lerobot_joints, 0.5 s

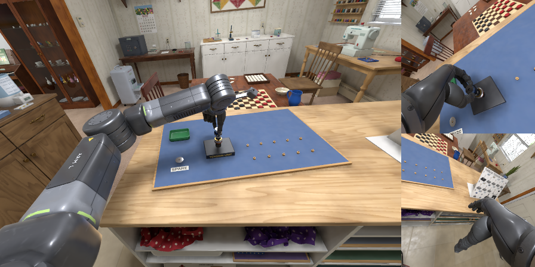R joints 9 130 28 120 111 -62 47, 428 -264 300, 0 0 -100, 100 0 0, 96, tips 15 -12 123, 21 106 124, 4 106 125, -13 107 122, -28 104 102. L joints 99 43 -80 91 53 -96 81, 623 286 127, 0 -1 -100, -77 -63 0, 18, tips 15 -31 124, 24 -63 125, 6 -64 124, -10 -41 57, -22 -41 51. Torso joints 191. Base. Head 31 29. Camera 160 53 492, 66 46 -60, 52 -85 -8
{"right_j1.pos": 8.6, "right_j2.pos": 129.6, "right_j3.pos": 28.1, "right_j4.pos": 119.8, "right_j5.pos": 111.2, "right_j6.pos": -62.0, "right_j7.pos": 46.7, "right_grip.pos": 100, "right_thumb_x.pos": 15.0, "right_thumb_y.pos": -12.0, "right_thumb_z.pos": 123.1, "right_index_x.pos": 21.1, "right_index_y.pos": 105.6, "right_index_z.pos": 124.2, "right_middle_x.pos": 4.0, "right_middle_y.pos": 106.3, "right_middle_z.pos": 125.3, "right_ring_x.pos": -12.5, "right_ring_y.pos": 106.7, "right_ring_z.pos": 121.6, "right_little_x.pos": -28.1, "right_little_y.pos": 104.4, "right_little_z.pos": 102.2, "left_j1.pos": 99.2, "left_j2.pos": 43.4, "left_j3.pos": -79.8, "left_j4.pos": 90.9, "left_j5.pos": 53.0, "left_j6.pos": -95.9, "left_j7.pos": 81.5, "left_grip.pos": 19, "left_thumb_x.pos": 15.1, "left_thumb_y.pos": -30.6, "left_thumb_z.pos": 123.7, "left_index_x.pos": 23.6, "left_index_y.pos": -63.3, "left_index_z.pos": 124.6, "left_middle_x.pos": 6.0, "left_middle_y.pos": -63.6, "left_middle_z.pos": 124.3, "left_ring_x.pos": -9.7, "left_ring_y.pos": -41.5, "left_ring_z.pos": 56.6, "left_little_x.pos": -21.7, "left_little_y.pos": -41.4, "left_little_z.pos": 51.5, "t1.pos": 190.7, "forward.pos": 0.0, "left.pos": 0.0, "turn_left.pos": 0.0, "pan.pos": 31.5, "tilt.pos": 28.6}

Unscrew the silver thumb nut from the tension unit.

{"right_j1.pos": 8.9, "right_j2.pos": 129.6, "right_j3.pos": 28.3, "right_j4.pos": 119.8, "right_j5.pos": 111.3, "right_j6.pos": -62.1, "right_j7.pos": 46.7, "right_grip.pos": 100, "right_thumb_x.pos": 14.9, "right_thumb_y.pos": -12.0, "right_thumb_z.pos": 123.1, "right_index_x.pos": 21.1, "right_index_y.pos": 105.6, "right_index_z.pos": 124.3, "right_middle_x.pos": 3.9, "right_middle_y.pos": 106.3, "right_middle_z.pos": 125.3, "right_ring_x.pos": -12.6, "right_ring_y.pos": 106.7, "right_ring_z.pos": 121.6, "right_little_x.pos": -28.2, "right_little_y.pos": 104.3, "right_little_z.pos": 102.2, "left_j1.pos": 101.2, "left_j2.pos": 40.0, "left_j3.pos": -82.3, "left_j4.pos": 87.4, "left_j5.pos": 53.6, "left_j6.pos": -102.0, "left_j7.pos": 91.0, "left_grip.pos": 20, "left_thumb_x.pos": 14.8, "left_thumb_y.pos": -29.5, "left_thumb_z.pos": 123.6, "left_index_x.pos": 23.8, "left_index_y.pos": -64.6, "left_index_z.pos": 124.9, "left_middle_x.pos": 6.0, "left_middle_y.pos": -64.9, "left_middle_z.pos": 124.6, "left_ring_x.pos": -9.7, "left_ring_y.pos": -42.7, "left_ring_z.pos": 56.4, "left_little_x.pos": -21.4, "left_little_y.pos": -41.5, "left_little_z.pos": 51.4, "t1.pos": 190.0, "forward.pos": -0.1, "left.pos": 0.0, "turn_left.pos": 0.0, "pan.pos": 31.5, "tilt.pos": 28.6}
